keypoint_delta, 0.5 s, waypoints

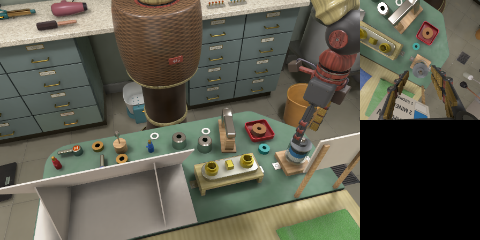R 317 532 465, 0 100 -1, 70 1 72, 66. Base. Camera 682, -2 72 69, 100 3 0

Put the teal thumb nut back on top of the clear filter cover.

R472492519576500493422501505 B501500499
